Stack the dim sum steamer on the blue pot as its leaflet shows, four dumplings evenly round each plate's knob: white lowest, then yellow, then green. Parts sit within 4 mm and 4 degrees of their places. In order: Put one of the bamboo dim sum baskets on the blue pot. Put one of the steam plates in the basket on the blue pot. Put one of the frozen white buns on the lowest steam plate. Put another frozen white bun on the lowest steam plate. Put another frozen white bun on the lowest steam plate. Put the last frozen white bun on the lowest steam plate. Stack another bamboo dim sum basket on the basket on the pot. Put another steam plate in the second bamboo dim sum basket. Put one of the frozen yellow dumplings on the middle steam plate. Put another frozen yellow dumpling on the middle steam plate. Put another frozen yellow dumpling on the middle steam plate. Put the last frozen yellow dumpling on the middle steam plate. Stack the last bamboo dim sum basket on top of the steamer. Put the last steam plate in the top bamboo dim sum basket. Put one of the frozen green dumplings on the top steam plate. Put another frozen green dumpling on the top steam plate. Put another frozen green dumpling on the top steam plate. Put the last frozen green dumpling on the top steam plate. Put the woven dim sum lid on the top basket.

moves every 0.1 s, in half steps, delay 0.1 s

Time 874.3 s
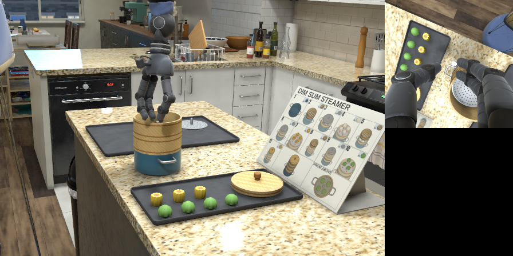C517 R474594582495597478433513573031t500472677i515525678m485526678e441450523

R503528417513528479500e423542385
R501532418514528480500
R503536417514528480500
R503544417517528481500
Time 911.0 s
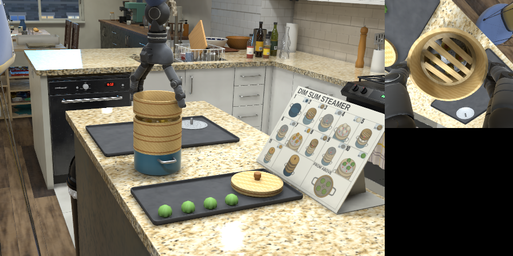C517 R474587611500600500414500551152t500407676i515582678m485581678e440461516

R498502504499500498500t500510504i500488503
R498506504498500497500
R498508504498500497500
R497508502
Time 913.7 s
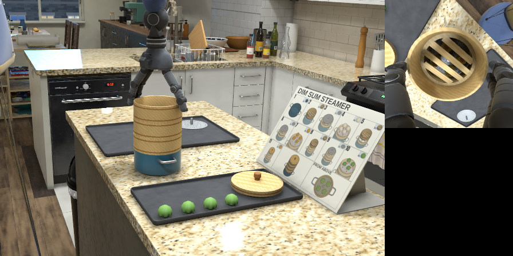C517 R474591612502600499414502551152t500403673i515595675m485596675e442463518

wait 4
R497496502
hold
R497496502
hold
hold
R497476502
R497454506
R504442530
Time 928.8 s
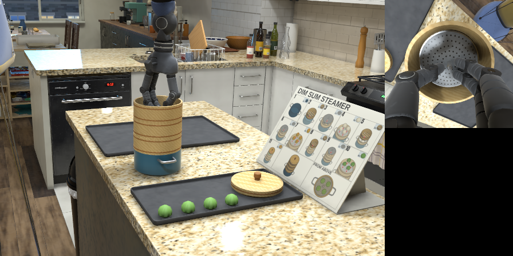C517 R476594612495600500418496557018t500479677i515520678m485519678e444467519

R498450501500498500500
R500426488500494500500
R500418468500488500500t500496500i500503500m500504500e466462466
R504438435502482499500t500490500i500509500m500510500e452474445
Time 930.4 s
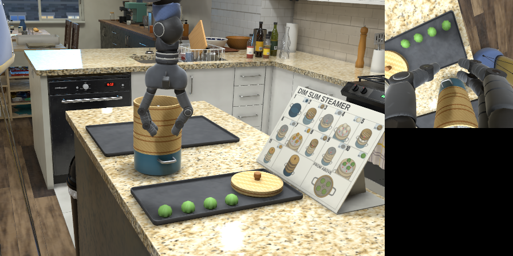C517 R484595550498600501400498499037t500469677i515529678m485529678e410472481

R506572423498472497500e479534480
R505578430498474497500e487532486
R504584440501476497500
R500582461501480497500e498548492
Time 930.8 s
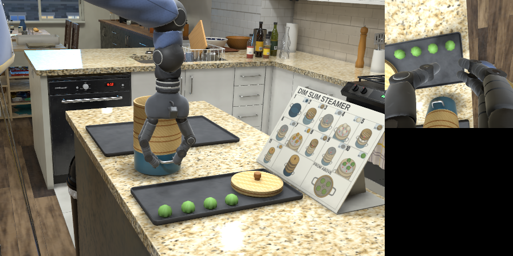C517 R486611533499600500402499479037t500469677i515529678m485529678e406478477

R500574479498486497500e501558495
R498556492498492497500e500556496
R497536499e498546497
R498514504
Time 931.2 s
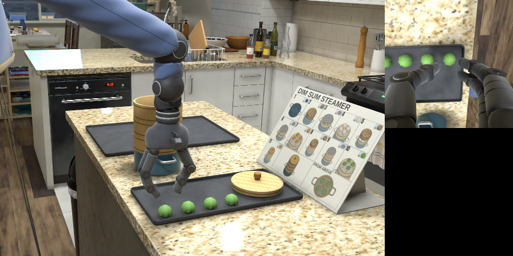C517 R487626527499600500405499469037t500469677i515529678m485529678e406488476

R498500504
hold
hold
R498514501
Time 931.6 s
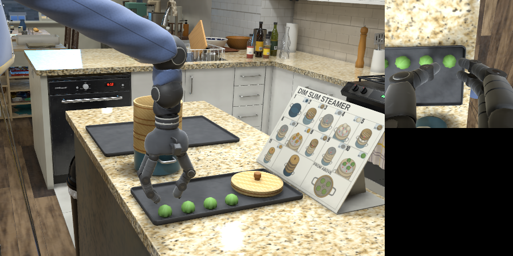C517 R487629527500600500405500468037t500469677i515529678m485529678e405491475

R498530501e508530502
R498538501e509534504
R498538501e509526507
R498530504
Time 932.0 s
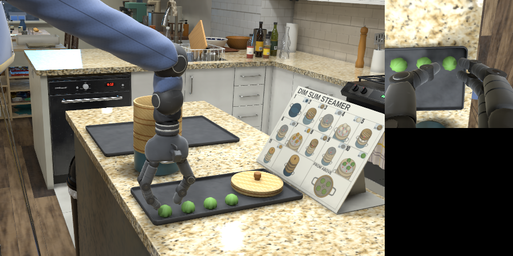C517 R487635527500600500405500468037t500469677i515529678m485529678e407495476

R497518502
hold
R498500501
hold
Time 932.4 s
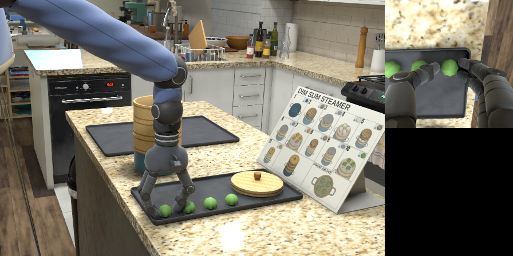C517 R487640527500600500405500468037t500469677i515529678m485529678e408497477

Rt500506500i500495500m500495500
hold
Rt500506500i500494500m500495500
R497496502t500501500i500499500m500499500
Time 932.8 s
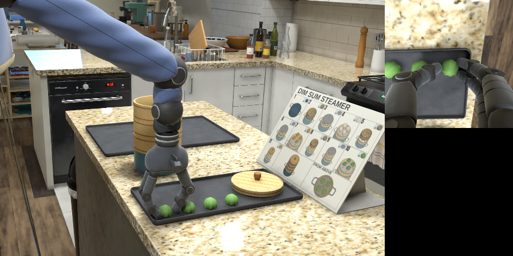C517 R487640527500600500405500468029t500474677i515525679m485526679e408497477

Rt500503499i500498499m500497499
hold
Rt500505498i500497499m500496499
hold
hold
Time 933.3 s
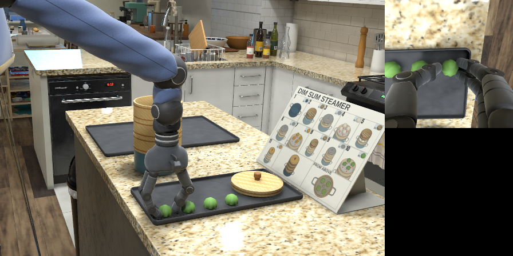C517 R487640527500600500405500468029t500474677i515525678m485525678e408497477

R497476502
R497452506
R497428523498492497500
R494416541494484494500
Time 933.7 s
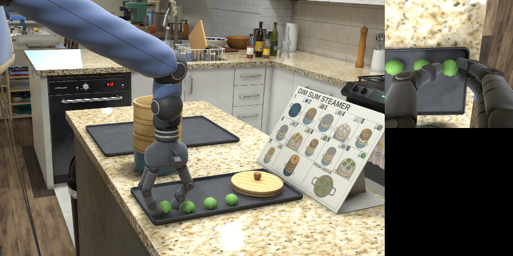C517 R487636527501600500405501468028t500474677i515525678m485525678e406496475

R493410560493480492500e506472506
R496414572493478492500e512468509
R495420579491476493500e523470516
R494424580491476493500e528472521
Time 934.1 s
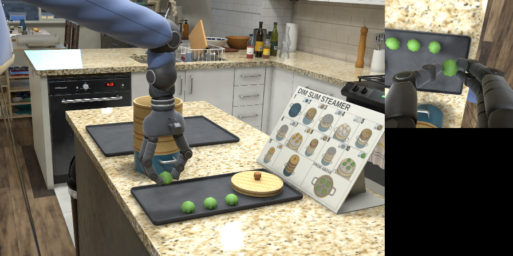C517 R486619538507600497411505456028t500474677i515525678m485525678e405490475

R494426585490474492500e534470526
R492428586489474493500
R493428587489474493500
R493432587489474493500
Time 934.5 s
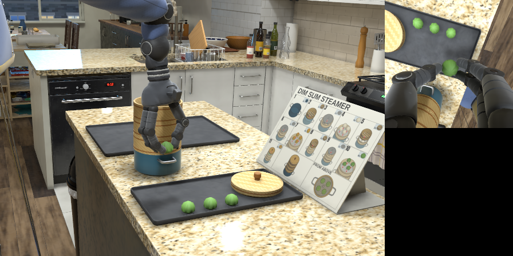C517 R485603555514599491421506439028t500474677i515525678m485525678e412483480

R492434590487474494500e555460551
R492434593487474494500e559450561
R493436595487474494500e561424576
R491440596487474494500e558398591
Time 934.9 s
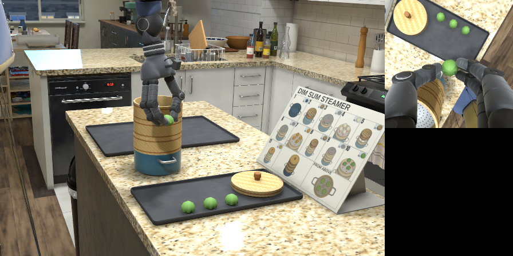C517 R484589573522597487434505425028t500474677i515525678m485525678e423474492

R492442597487476494500e558406598
R490448598485478495500e557436597
R491462600486480496500e559458600
R495478598489480497500e554466605
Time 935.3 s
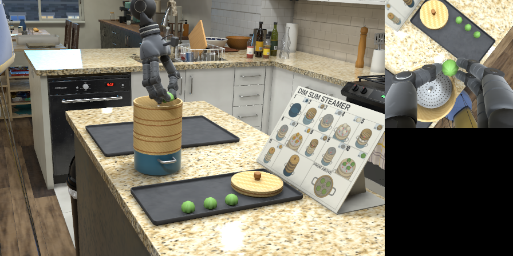C517 R483578593530594482449499414028t500474677i515525678m485525678e436455513

R496510576491484496500e545468597
R496540544494490497500e533486573
R495546519497494499500e522510538
R496534505
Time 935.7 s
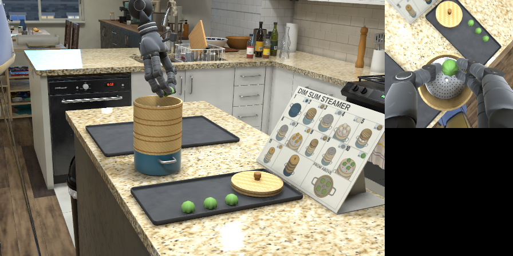C517 R482580609534591478459494409028t500474677i515525678m485525678e446448534

R497516499
R496504500
hold
hold
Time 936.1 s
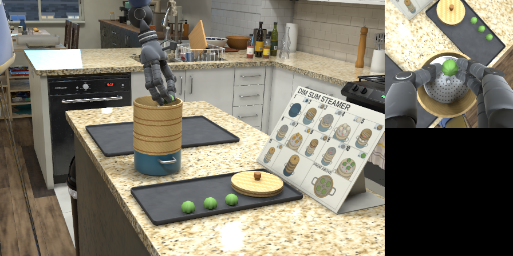C517 R482585609534591479460494409028t500474677i515525678m485525678e448450536

hold
hold
R499510498
R499524498
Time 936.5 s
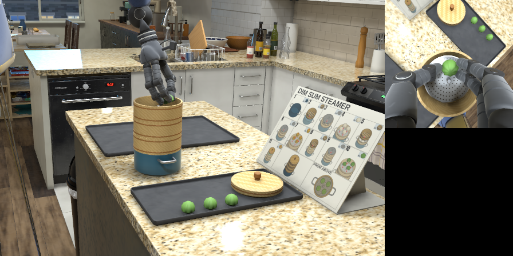C517 R482585609534591479460494409028t500474677i515525678m485525678e448450536

R499530498
R498528501499500498500
R497524502
R497516502
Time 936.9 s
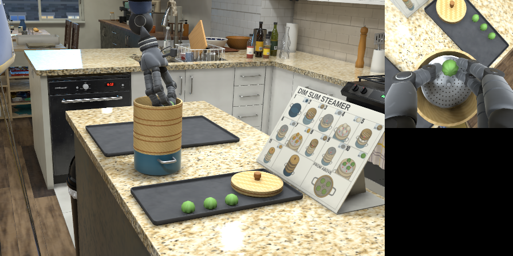C517 R482591609534591479460494409028t500474677i515525678m485525678e450455537

R497506502
R497502502t500503499m500497499
Rt500501500i500499500m500499500
Rt500499500i500501500m500501500
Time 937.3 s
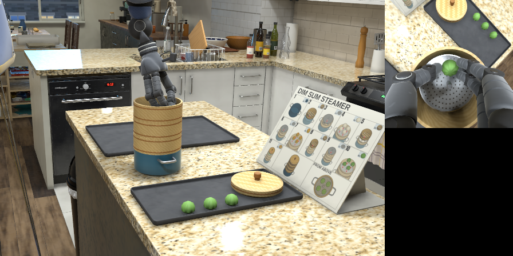C517 R482594609535591479460494409028t500474677i515525678m485525678e451457537

Rt500498500i500502500m500502500
Rt500497500i500503500m500503500
hold
hold
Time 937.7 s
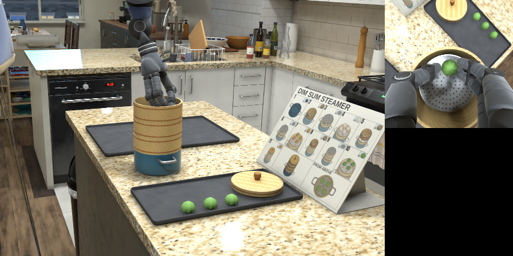C517 R482594609535591479460494409033t500472677i515527678m485527678e451457537

hold
hold
Rm500499500
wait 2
R497496502t500506500i500494500m500494500
R497494502
Rt500506500i500494500m500494500
Rt500501499i500498499m500498499
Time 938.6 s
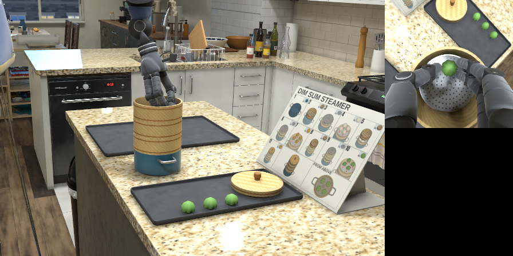C517 R482594609535591479460494409028t500474677i515524678m485525679e451457537

Rt500503498i500499499m500496498
Rt500503499
Ri500499500m500496499
R501496502
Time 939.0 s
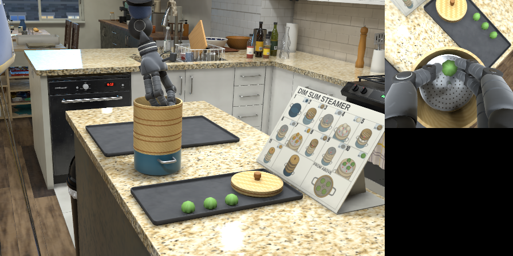C517 R482594609535591479460494409026t500475677i515521678m485524678e450456537

R503496501m500497499
Rt500501500m500499500
Rt500499500i500501500m500501500
Rt500497500i500503500m500502500
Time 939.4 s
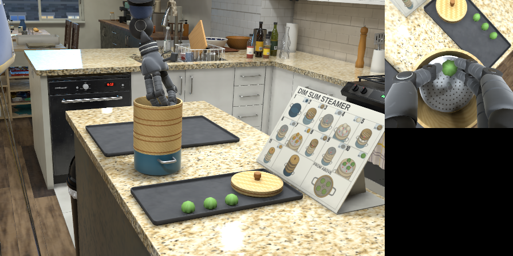C517 R483594609535591479460494409026t500475677i515521678m485525679e450456537

Ri500504500m500502500
hold
Ri500503500
hold
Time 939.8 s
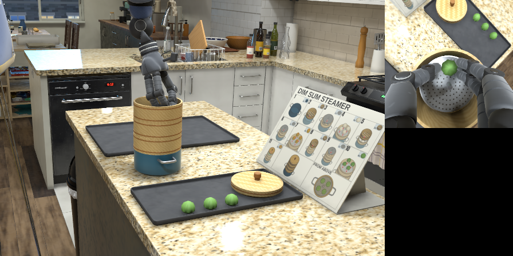C517 R483594609535591479460494409032t500472677i515525678m485527679e450456537

Rm500500499
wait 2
R495476503
R494452501e485472486
R495432484503506501500e469464463
R502432460506512503500t500498499i500503500m500502500e453474428
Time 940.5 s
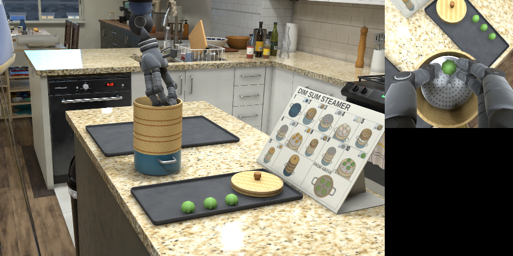C517 R483591609535591479460494409032t500472677i515526678m485527678e449453536

R513456427512518505500e440500398
R522488404513522506500e436524382
R525514393514524508500t500499500e436540387
R528522393515526505500
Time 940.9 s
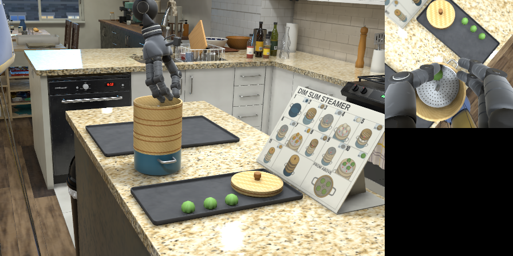C517 R485581595530594482449499414036t500470676i515529678m485528678e438451517

R525528400515528505500
R521532402514530508500
R522538404514530508500e448546431
R522546404514530508500
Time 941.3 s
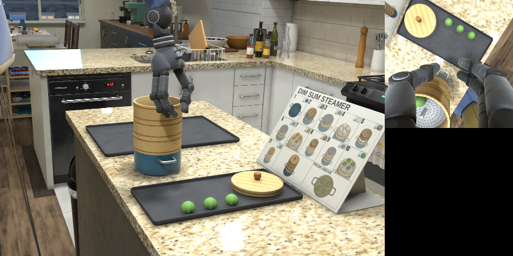C517 R492587573521597487433504426037t500470676i515529678m485529678e425461497

R522552406511528507500
R521556409511530507500
R521562413510530508500e479540473
R518570420510528508500e491538484
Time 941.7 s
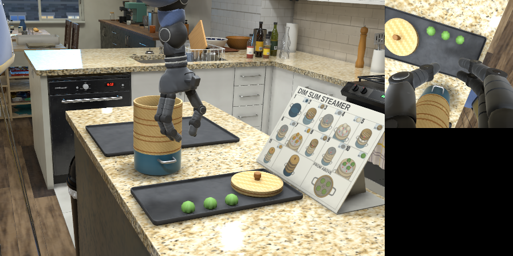C517 R497597555513599492420506440037t500470676i515529678m485529678e417471487

R515578431508526509500
R512584442508526509500
R509582460506522506500e513564502
R503574477505516504500e510562501
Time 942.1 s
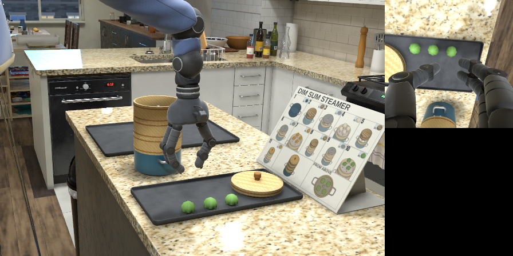C517 R501616537503600498408502461037t500470676i515529678m485529678e418479486

R499556491e508552502
R497536499502504499500e502544499
R497516502e498532497
R495502503499500498500e503516501
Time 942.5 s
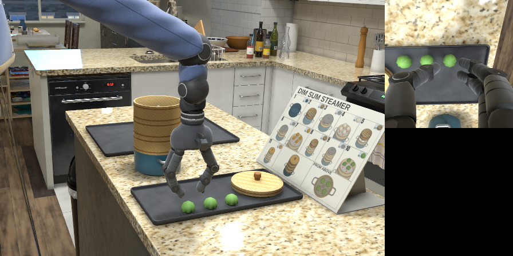C517 R502629533500600500405500468037t500470676i515529678m485529678e419490485

hold
R498498504
R498502501
R500512500
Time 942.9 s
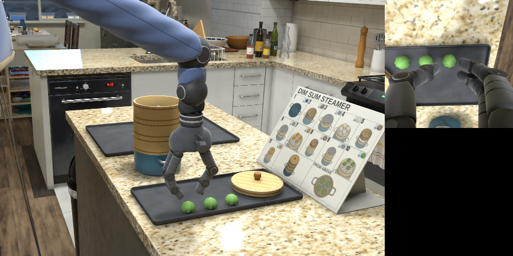C517 R502630534500600500405500468037t500470676i515529678m485529678e419491485

R498528501
R498538501
R498536501
R497528502
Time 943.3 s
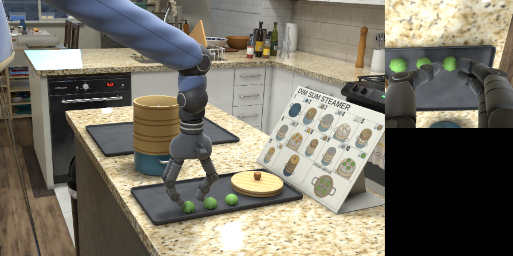C517 R502635534500600500405500468037t500470676i515529678m485529678e420494486

R497520502
hold
R497500502
hold
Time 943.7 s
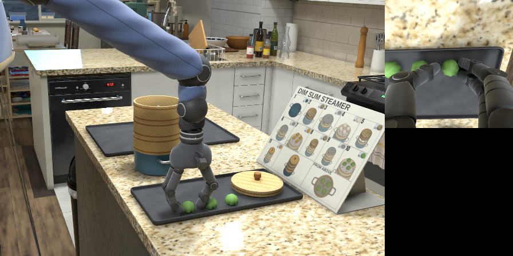C517 R502641534500600500405500468037t500470676i515529678m485529678e421496487

Rt500504500i500496500m500496500
R498496501
Rt500504500i500496500m500496500
Rt500504500i500496500m500496500
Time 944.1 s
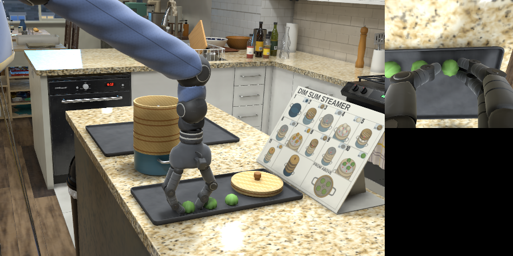C517 R502641534500600500405500468031t500472676i515526678m485526678e421496487

Rt500499500i500496500m500496500
Rt500501500i500499500m500499500
Rt500503499
Rt500505499i500499500m500499500
Ri500498499m500498499
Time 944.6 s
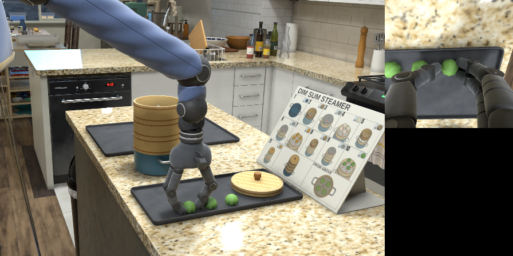C517 R502641534500600500405500468029t500473677i515525678m485524678e421496487

hold
hold
R497474502
R496448505
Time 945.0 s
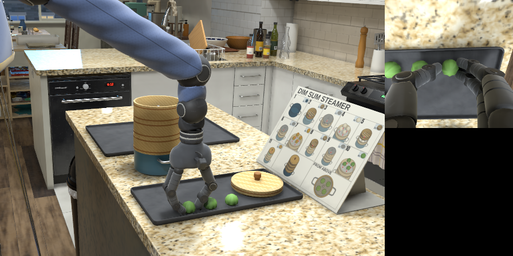C517 R502641534500600500405500468028t500474676i515525678m485525678e421496487

R490422522497508502500e500468500
R483410542491514505500
R478404561490518506500
R474408571488520507500
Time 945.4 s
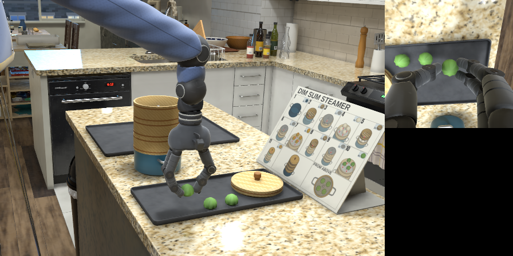C517 R501627538500600498404499473028t500474676i515525678m485525678e420490486

R470414575486522508500
R469418578486524508500e547458549
R467420582486524508500e551430560
R466422585485524506500e560414579
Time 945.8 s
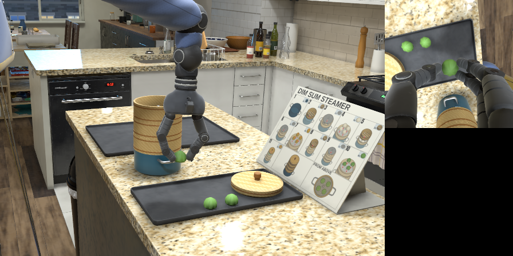C517 R495609552495599489401494489028t500474676i515525678m485525678e426482492

R465422587485524506500e559408588
R465424590485524506500e556408595
R464428588485524506500e551408602
R463430591484524505500e547408612
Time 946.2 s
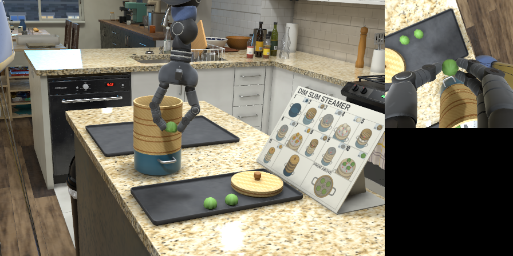C517 R487594569490598481401491507028t500474676i515525678m485525678e436463509

R461434592484524505500e542416615
R461438595484522505500e536426613
R462450597486520504500e534436617
R461464595485518502500e534460610
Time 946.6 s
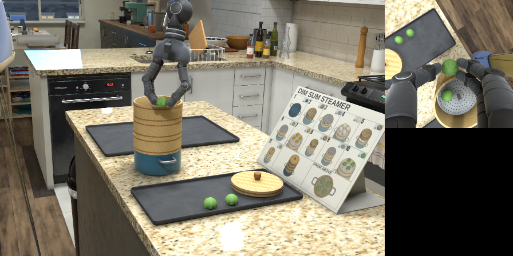C517 R480580587484595472404491525028t500474676i515525678m485525678e444444531

R467500577488516503500e532478602
R477536553492512502500e531498584
R489548525e525516550
R495540507500502500500
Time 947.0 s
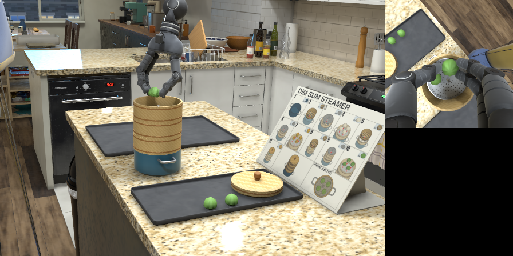C517 R473580603480592466407493536028t500474676i515525678m485525678e450437552

R497522499500502500500
hold
hold
hold
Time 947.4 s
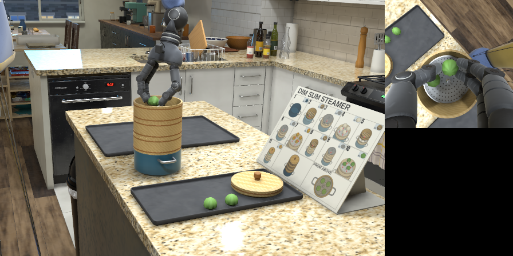C517 R473586603479591466408492537028t500474676i515525678m485525678e452440555

hold
hold
R497510499
R495522496
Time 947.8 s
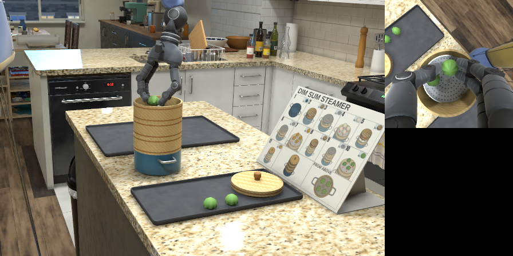C517 R473586604479591466408493537028t500474676i515525678m485525678e452440555

R495530496
R496528500
R497522502
R497514502
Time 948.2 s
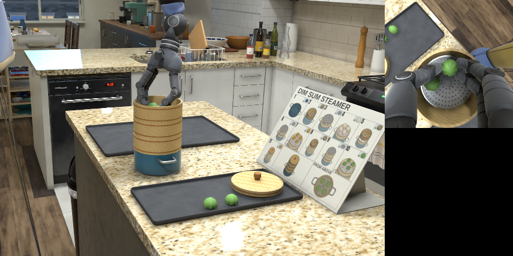C517 R473592603479591466408492537028t500474676i515525678m485525678e454445555

R497508502
Rt500502500i500498500
Rt500501500i500499500m500499500
Rt500499500i500501500m500501500
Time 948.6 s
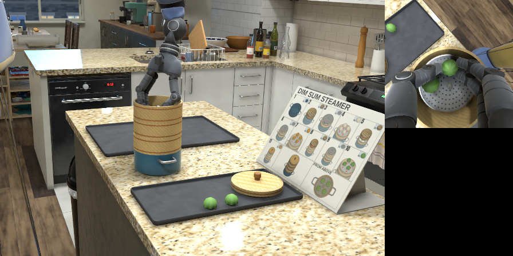C517 R473594603479591466408492537028t500474677i515525678m485525678e454446555

Rt500498500i500502500m500503500
Rt500497500i500503500
Rm500503500
hold
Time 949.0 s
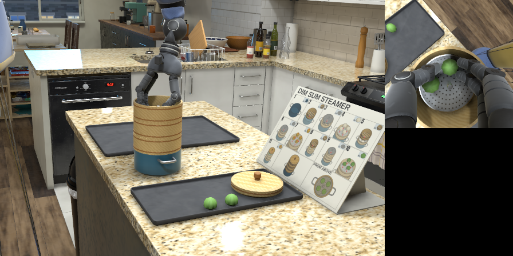C517 R473594603479592466408492537032t500472677i515527678m485526678e454446555

hold
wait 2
R498478504
R501454506e489474497
R507428500503500498500e478456485
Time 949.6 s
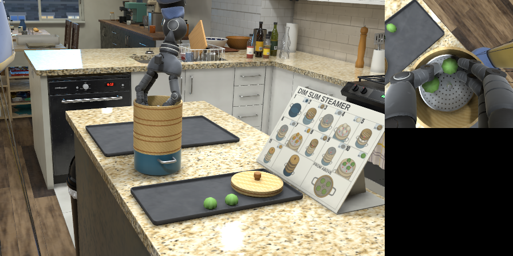C517 R473593603479591466408492537035t500470677i515528678m485528678e454446555

R511418487503500498500
R528434456507500496500
R543466431509500495500
R554494415509500495500e472506428
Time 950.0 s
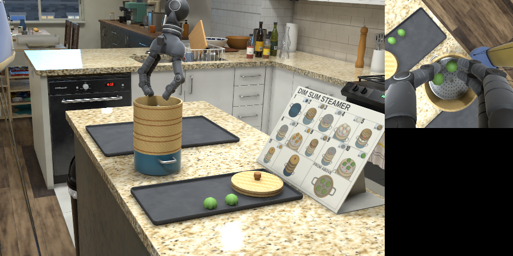C517 R476579600481593469407493537035t500470677i515528678m485528678e448436548

R556512414508500493500e476514435
R555522417509500492500e478524434
R550528420509500492500e480546422
R549536421511500491500e482570413
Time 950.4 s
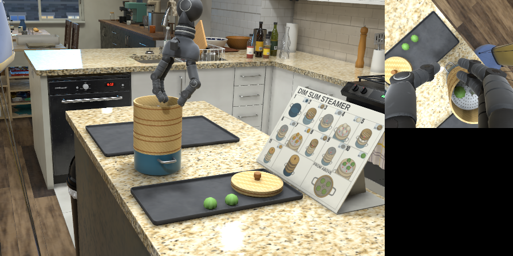C517 R489581581484596476407494537036t500470677i515528678m485528678e442438532

R547540422511500491500e479580413
R547548422510500489500e479582420
R546552424510500489500e478584427
R545556430510500489500e479582436
